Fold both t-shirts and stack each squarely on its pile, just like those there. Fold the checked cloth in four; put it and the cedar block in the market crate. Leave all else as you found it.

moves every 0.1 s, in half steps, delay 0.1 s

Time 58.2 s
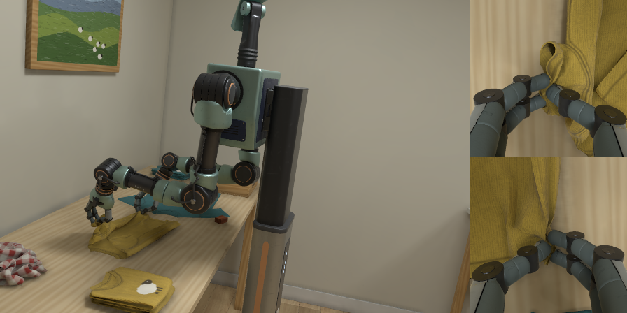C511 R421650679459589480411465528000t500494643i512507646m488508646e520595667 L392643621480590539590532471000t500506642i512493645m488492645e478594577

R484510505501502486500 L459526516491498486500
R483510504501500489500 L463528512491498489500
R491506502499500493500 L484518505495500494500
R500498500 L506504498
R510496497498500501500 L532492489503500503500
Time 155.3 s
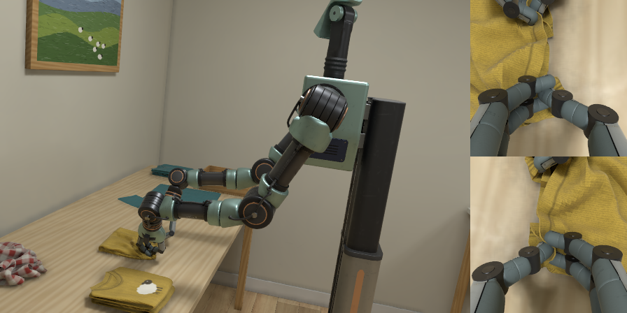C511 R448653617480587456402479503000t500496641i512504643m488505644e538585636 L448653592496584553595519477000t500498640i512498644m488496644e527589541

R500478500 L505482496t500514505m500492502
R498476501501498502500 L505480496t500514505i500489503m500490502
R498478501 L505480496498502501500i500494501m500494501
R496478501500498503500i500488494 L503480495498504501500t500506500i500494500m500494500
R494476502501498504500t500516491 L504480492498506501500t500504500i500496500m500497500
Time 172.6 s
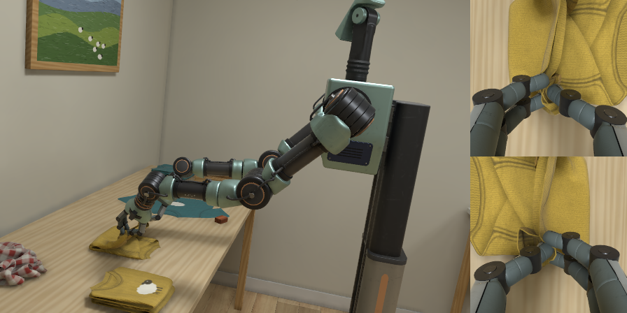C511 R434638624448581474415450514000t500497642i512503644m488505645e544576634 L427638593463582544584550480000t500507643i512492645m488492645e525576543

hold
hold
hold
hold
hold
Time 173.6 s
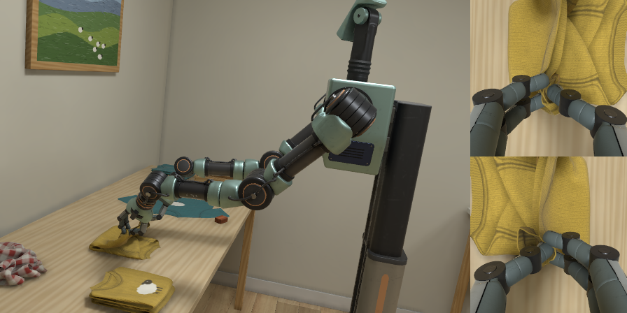C511 R435638623448581474415450514000t500497642i512503644m488505645e545577633 L429638593462581544584550480000t500507643i512492645m488492645e527577543

R525518493498498507500 L526518497505502506500
R531522493498498507500 L529522494505502506500
R531522493496498508500 L529522494505502506500
R528522493496496508500 L527524496505502506500
R525524493498498507500 L526526497505502506500
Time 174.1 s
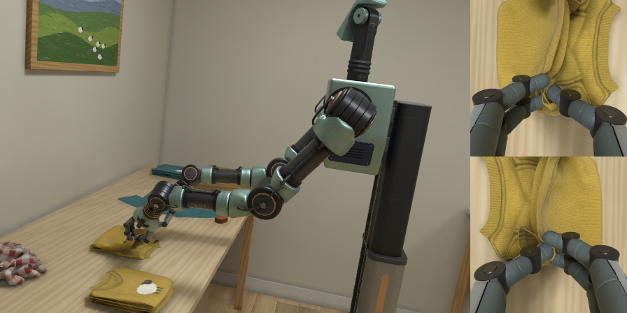C511 R441643622444578472417446514000t500497642i512502644m488505645e552582632 L434643592460578548582554480000t500507643i512492645m488492645e533582541

R526526494498498507500 L525526495504502505500
R525524493 L525522495504502505500
R520520496498498504500 L520518496504502505500
R515512496498498504500 L516514497
R509506498
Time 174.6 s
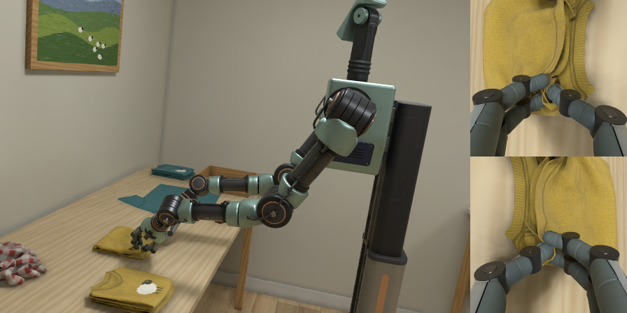C511 R446649620441574469420442513000t500497642i512502644m488505645e558586631 L440649591457574551579558481000t500507643i512492645m488492645e539586539

hold
L502498499
hold
R503498500
hold
R503498500
hold
Rt500516491i500488494m500485493 Lt500494498i500506498
Rt500507497i500496498m500493497 Lt500498500i500502500m500502500
R504496499t500494502i500507502m500505501 L504496499t500505502i500496501m500496501
R506494501t500490503i500511502m500508501 Lt500507502i500495501m500495501
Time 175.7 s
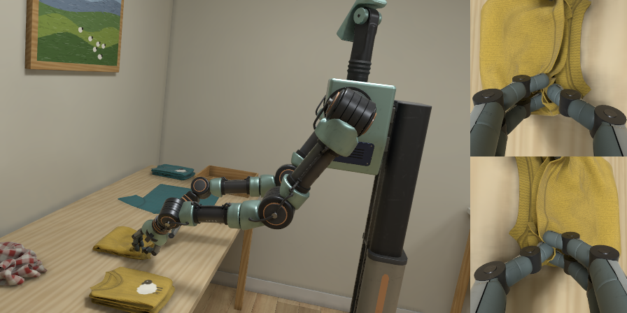C511 R447650620440574468420441513000t500496643i512503644m488505645e559587631 L441650591457574552579559481000t500507644i512492646m488492646e540587539

R507494499t500485503i500514502m500512501 L506494498t500511502i500491501m500491501
R508494501 L507492497t500508500i500494500m500493500
R508492501500500497500t500493500i500507500m500507500 L510492497500500497500t500507500i500493500m500493500
R510492502t500496500i500504500m500504500 L510492497
R510492502499500493500t500496500i500504500m500504500 L509492495498500494500t500504500i500495500m500496500
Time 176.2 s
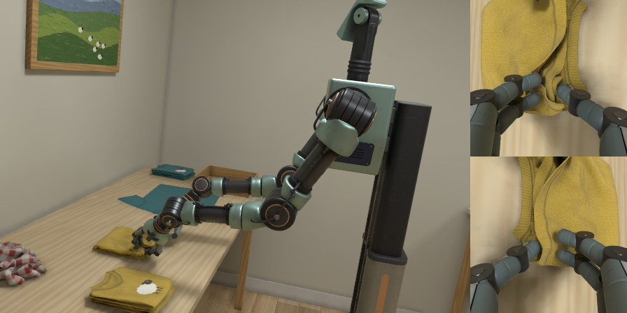C511 R448650620441574468420442513019t500481646i512517647m488517647e560587631 L442649590458574552579558481019t500519645i512483647m488483646e542587539

R514492501500500490500 L511490494498500491500
R514486504498502488500t500497500i500503500m500503500 L511488494497500487500t500503500i500497500m500497500
R517486505497500484500 L514488491497500484500
R517484505498500481500t500497500i500503500m500503500 L516484492496500483500t500503500i500497500m500497500
R518484503496500480500 L516484492495498481500
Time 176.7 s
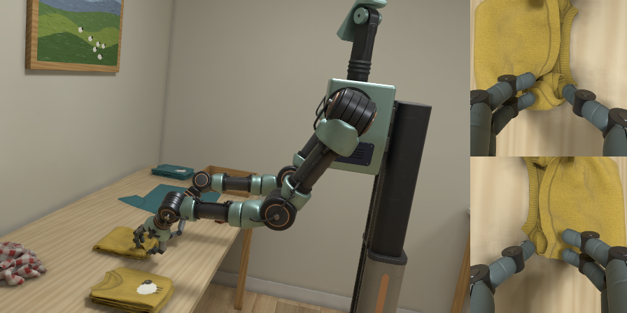C511 R452647621448579468415450514028t500476646i512522647m488522647e560587631 L445647589465579550584550480029t500523645i512478647m488478647e541587539

R520484502496502480500t500498500i500503500m500503500 L516482495494498479500t500503500i500497500m500497500
R520484502497502477500 L517482496494500477500
R517484499497500477500t500498500i500502500m500503500 L519486498495500478500t500502500i500498500m500498500
R517484499497500477500m500502500 L519486498495500478500
R519484498498500478500t500498500i500502500m500502500 L520484499495498478500t500502500i500498500m500498500
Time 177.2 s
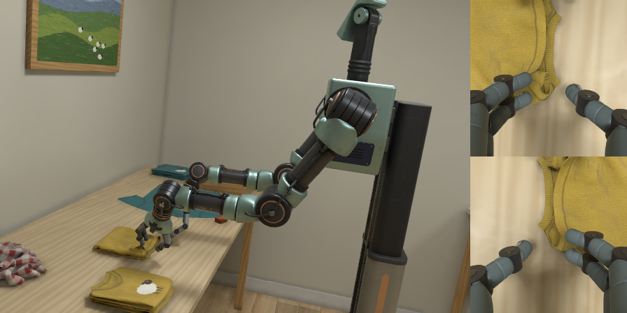C511 R457644621465587465406469516035t500473646i512526647m488526647e556585633 L449644587481587545593531479036t500527645i512474647m488474647e537585540

R520484496498500478500 L520482499495498478500t500501500
R519482498497500477500t500498500i500502500m500502500 L520482499495500478500t500502500i500498500m500498500
R519484498497500477500 L521484501495500478500
R519484498496502480500t500498500i500502500m500502500 L518484500495500478500t500502500i500498500m500498500
R517486496498502481500 L520486499495500481500t500501500
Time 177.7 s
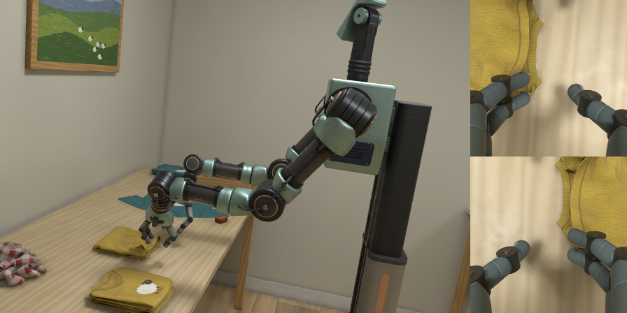C511 R461640621481591463402487517040t500471646i512528647m488528647e551582634 L454640587496591542597514479040t500529646i512472647m488472647e533582541

R516484497497500484500i500502500 L517484499495500484500t500501500m500498500
R515486496499500486500m500501500 L518488500497500487500i500499500
R513490497498500488500 L514490501498500488500
R509492498498500491500 L511494501498500491500
L506494501
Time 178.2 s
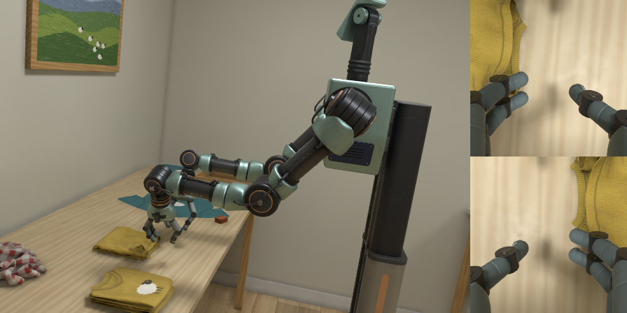C511 R465638620494592462402501518043t500470646i512530647m488529647e548580634 L458638587509592539598499479043t500531646i512471647m488470647e530580542

R503496500500500497500
hold
hold
hold
B503500500
B511501500
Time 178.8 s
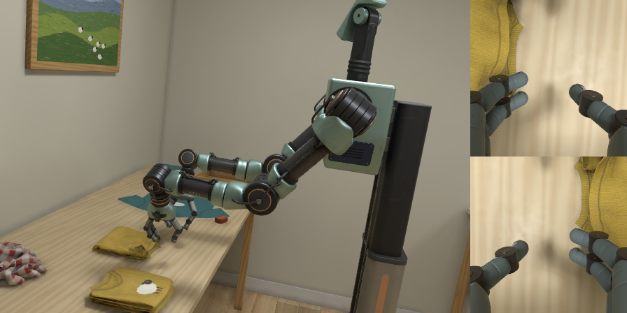C511 R465637620496592461402504518043t500470646i512530647m488530647e547579634 L459637587511592538598497479043t500531646i512470647m488470647e529579543

B522501500
B534501500
B544502500
B551503499
B557503499
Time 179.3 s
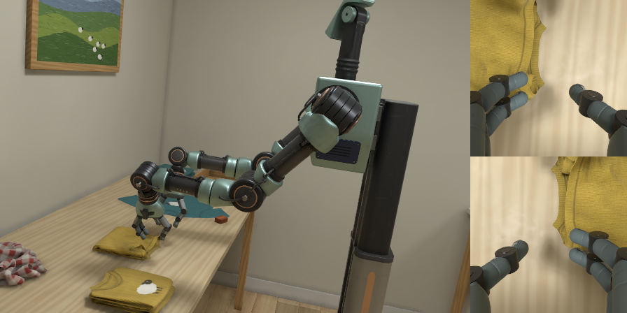C511 R453637622496592461402503518043t500470646i512530647m488530647e534579637 L447637589511592538598497479043t500531646i512470647m488470647e516579544

B557502500
B557502500
L507496499 B552502500
B544502500
R506496498 B536502500
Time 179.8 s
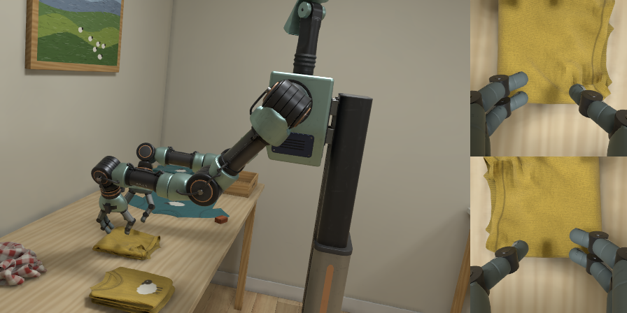C511 R424638627496592461402504518043t500470646i512530647m488530647e506579641 L417638594511592538598497479043t500531646i512470647m488470647e488579549

B525502499
L509494498500498500500 B514501500
hold
L507496499500500500500
hold
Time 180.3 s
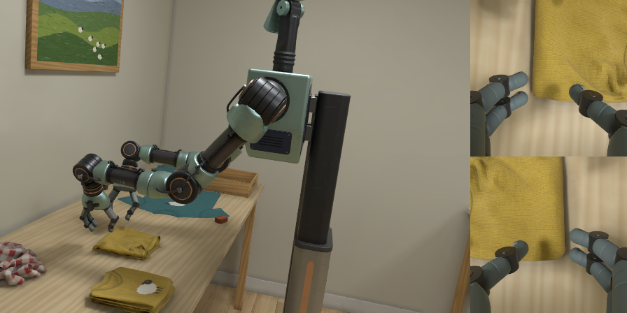C511 R413637628496592461402504518043t500470646i512530647m488530647e495579642 L406637595511592538598497479043t500531646i512470647m488470647e477580551

hold
hold
L497500500
hold
hold
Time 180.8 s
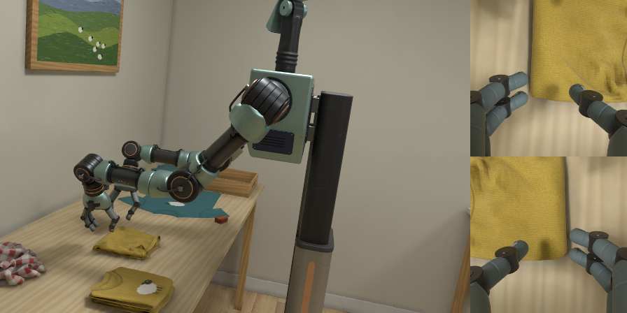C511 R413638628496592461402504518043t500470646i512530647m488530647e495579642 L406638595511592538598496479043t500531646i512470647m488470647e476579551

hold
hold
R502504499 L501504502
R499510498 L500510503
R499518498 L501518504
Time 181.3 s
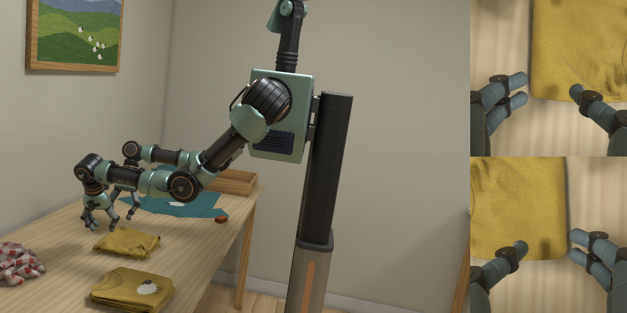C511 R413638628496592461402504518043t500470646i512530647m488530647e494579642 L406638595511592538598496479043t500531646i512470647m488470647e476579551

R499524496 L499524506
R501528494 L502528506
R499528496 L499528506
R499530496 L501528507
R499530496 L499528506
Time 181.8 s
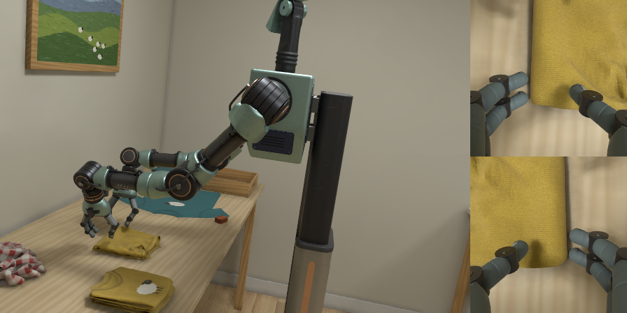C511 R412645627496592461402504518043t500470646i512530647m488530647e492577643 L406645597512592538598496479043t500531646i512470647m488470647e474577551

R499528496 L501528507
R499526496 L502526506
R500520497 L501520504
R500514497 L503514503
L503506500
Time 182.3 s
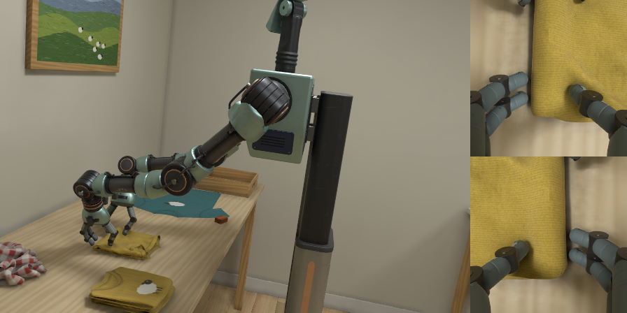C511 R411652626496592461402504518043t500470646i512530647m488530647e489575644 L405652598511592538598496479043t500531646i512470647m488470647e471574552

hold
hold
Rt500499499
hold
R503500497 L503500500
R503502497 L504502502
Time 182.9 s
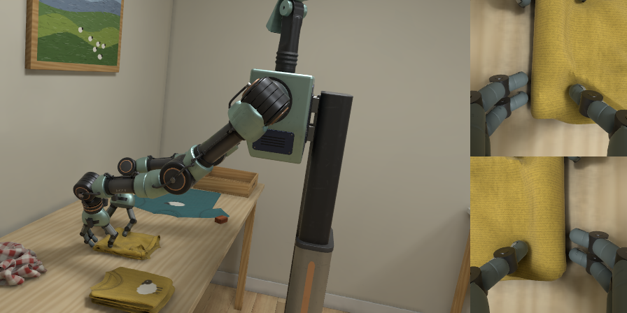C511 R411653626496592461402504518044t500469645i512530647m488530647e489574644 L405653599511592538598496479043t500531646i512470647m488470647e471574552

R503502497 L503504503
R503504497 L503504503
L504504502t500501500
Rt500500501
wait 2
Rt500501500m500502501
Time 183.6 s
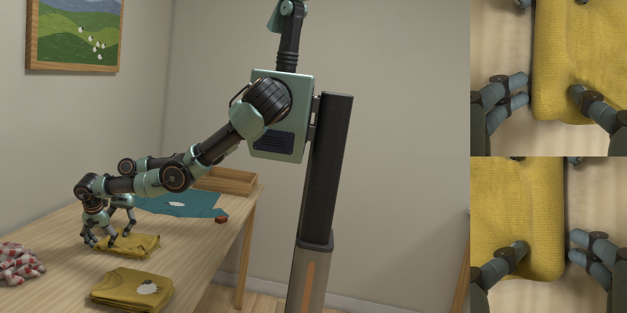C511 R411653626496592462402503518044t500469646i512530647m488529646e489574644 L405654599511592538598497479044t500531645i512470647m488471646e470573552

R506502498t500502500i500498500m500500501 Lt500498500i500502500m500500501
R507502497t500506499i500495499m500496500 L508504501t500494499i500505499m500504500
R510504497499500498500t500513497i500490498m500491498 L510504500499502498500t500487497i500510497m500509498
R510504497t500521494i500484496m500483496 L512504498t500479494i500516496m500516496
R512502498t500520493i500485496m500483496 L512502498t500480494i500516496m500517496
R509500498t500518493i500485496m500484496 L510500497t500481493i500516496m500516496
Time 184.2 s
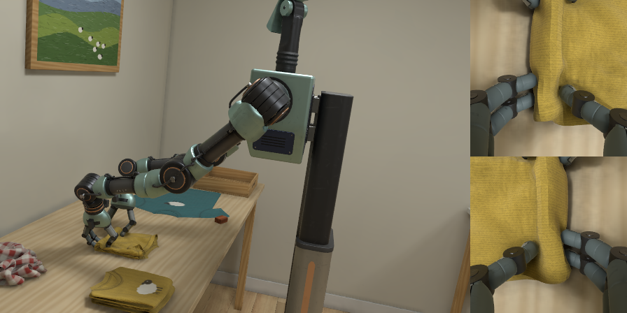C511 R412654625496592461402504518012t500487641i512515643m488516644e490575644 L407654599512592537598496478012t500513641i512485643m488484643e471574552

R509500498499500498500t500511496 L509500498t500488496m500512497
R509502498t500504500i500495500m500494499 L509502498500500497500t500495499i500506499m500507499
R510502500t500498502i500500501m500499501 L510502500t500501502i500502501m500502501
R512502498500498497500t500498502i500500501m500500501 L510502497t500503502i500500501m500500501
R512502498t500503500i500497500m500496500 L512504498t500499501i500503500m500503500
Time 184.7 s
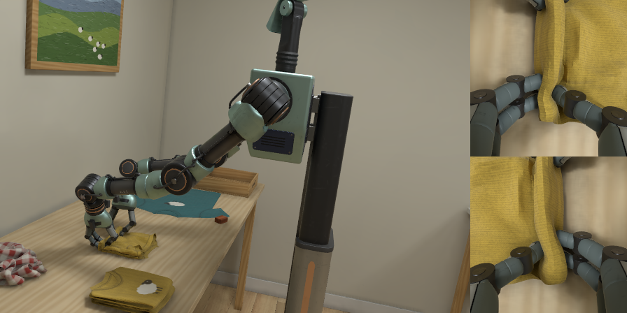C511 R413654625497592461402505518009t500488642i512513644m488514645e491576643 L408654599513592537598495478008t500511642i512487645m488486645e472575552

R510504497t500505499i500495499m500494499 L513504497t500497500i500505499m500505499
R510504497t500511495i500489496m500489496 L513504497t500491497i500510497m500510497
R513504497t500516492i500486494m500485494 L513504497t500485493i500514494m500515495
R513504497t500518491i500484493m500483493 L512504498t500483491i500516493m500517493
R512504498 L513504497t500482491i500516493m500517493
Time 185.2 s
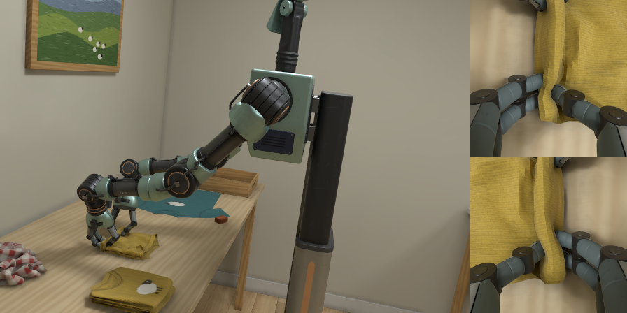C511 R414654624498592461402505517005t500490642i512512644m488512644e492577643 L409654599513592537598495478004t500509642i512489645m488488645e474577552

R512504498 L513504497
R512504498 L513504497i500516493
R512504498 Li500517493
hold
hold
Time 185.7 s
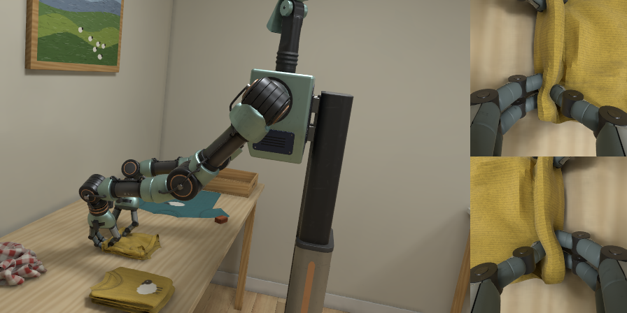C511 R416654624498592461402505517004t500490642i512512644m488512644e494578642 L410654598512592537598496478003t500509642i512489645m488488645e476578552

Li500517492
Lm500518493
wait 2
R506498498500500500500 L507500499t500482490
R506492498 L507494499
R504484499501500502500 L506484498
R501474502t500516492i500486494m500486494 L503474497501500502500
R500466500500500503500t500510496i500491497m500490497 L500466500500502503500t500486494i500513495m500513495
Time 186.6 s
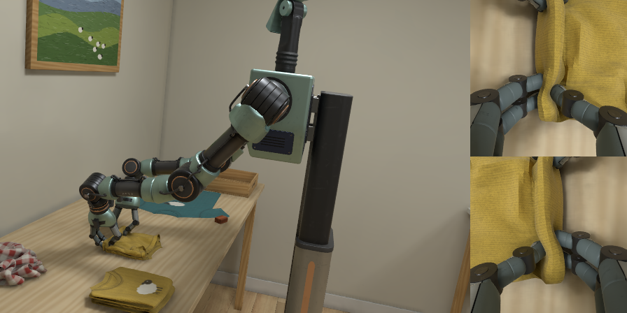C511 R416651624497592461402505517004t500490642i512512644m488512645e496580641 L411651598513592537598495478003t500509642i512489645m488489645e478580552

R497460500500500503500t500505499i500495499m500495499 L498460501501502504500t500492497i500509497m500508497
R496454501499500506500m500494498 L494454502501500504500t500494498i500507497m500507497
R491450502501500507500i500493498 L494452502501500504500
R490448503502500506500t500507498m500493498 L490448503502500506500i500508497m500508497
R484446503502500506500t500507497 L484446503502500506500
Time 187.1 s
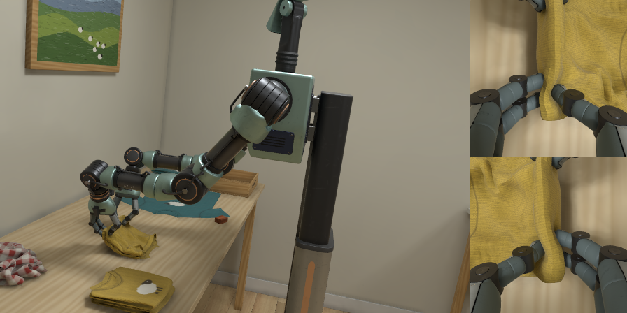C511 R414640625493592462402500518006t500489644i512512646m488512646e498581640 L409640599509592538597500478005t500510643i512489646m488489646e480581553

R480446504501500507500t500508497i500493498m500492498 L480446504501500507500
R474446506499500508500i500492497m500492497 L474444506502500509500
R471448508500500510500 L471448506502500509500
R471450508502502509500 L468448505502500509500
R468450508503502510500m500492497 L468450505503500510500
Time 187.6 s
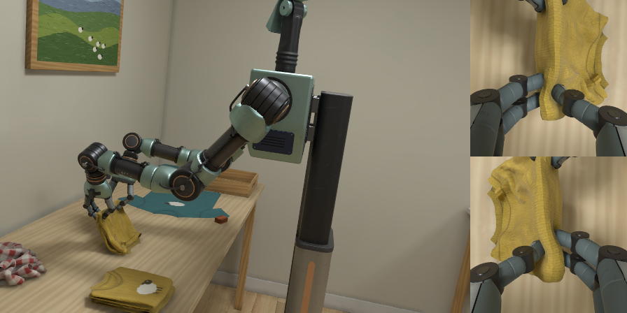C511 R407627626486592462402493518006t500489644i512512646m488512646e494579640 L401627600502592540597507478004t500510643i512489646m488489646e476578554

R467452507502500512500 L467454507503500510500
R467458507500500513500 L467458507503500513500
R464460509501500514500 L464458506503500513500
R466464509503500513500 L467464507503500513500
R466464509503500516500 L464464506504498515500
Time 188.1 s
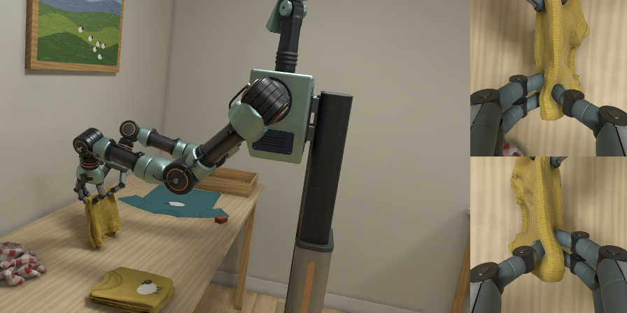C511 R397616629476590464403482518005t500489644i512512646m488512646e490575641 L392616602493590542596518478004t500510643i512489646m488489646e472574555

R465468508503502516500 L464468506503498516500
R461468509503502516500 L462466507504500517500
R458468508503500516500 L461470509504500517500t500493497
R456470510502500519500t500508497 L457470507504500517500
R456472510502500519500 L455472508504500517500
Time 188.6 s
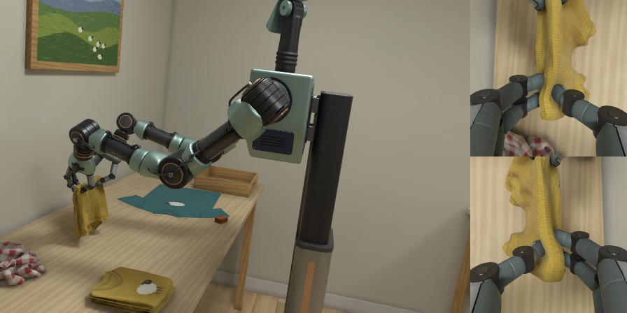C511 R386608631463587466407467518005t500489644i512512646m488512646e486571643 L380608605480587545592532480004t500510643i512489646m488489646e468570555

R456474510504502517500 L455474508504500517500
R454476509504502517500 L454476509504498517500
R454478509501500517500 L454476509505498516500
R458482508503500516500 L458482508504500515500
R462484507503502513500 L462484507503500513500
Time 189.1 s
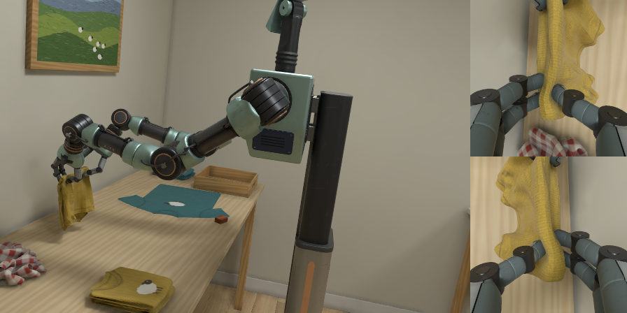C511 R374603634452582468412455517005t500490644i512512646m488512646e482567645 L369603607469582548588544481004t500510643i512489646m488489646e464566555

R468488505502502512500 L468486505502500512500
R474488506500500510500 L474490503502500509500
R483492504501500507500 L483492501501500507500
R488492502501500504500 L488494502
R496496501501500504500 L496494501501500504500
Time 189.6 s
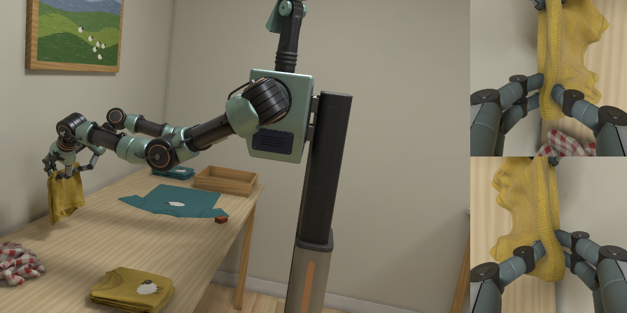C511 R366601635445578470416448517005t500490644i512512646m488512646e478562646 L361601609462579549584551482004t500510643i512489646m488489646e459560555

hold
R504498499
hold
hold
hold
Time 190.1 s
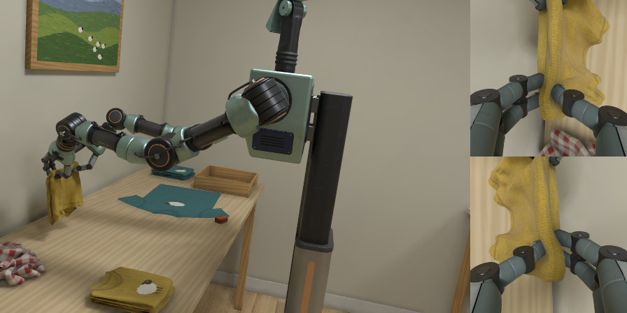C511 R365601635444577470417447517005t500490644i512512646m488512646e478561646 L360601609461578549583553482004t500510643i512489646m488489646e459560555

hold
L504498499
hold
hold
hold
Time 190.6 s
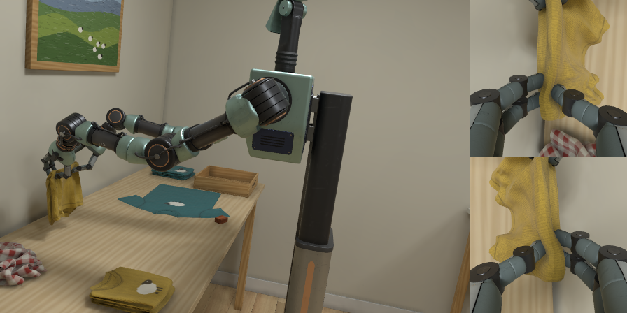C511 R365601635444577470417447517005t500490644i512512646m488512646e478561646 L360601609461578549583553482004t500510643i512489646m488489646e459560555

hold
hold
hold
B498502500
B493507500
R504496499500500500500 B486513500
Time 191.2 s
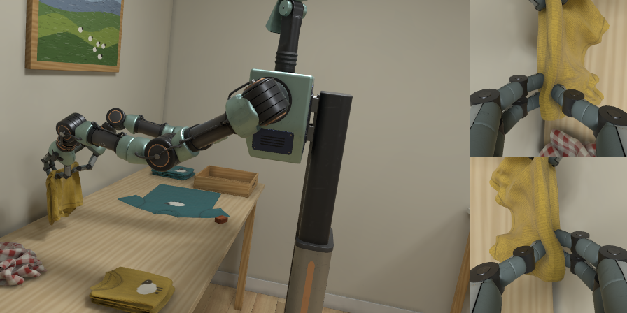C511 R365601635444577470417447517005t500490644i512512646m488512646e478561646 L360601609461578549583553482004t500510643i512489646m488489646e459560555

B479520500
B472527501
B465533501
R506494492 B460538501
B456542501
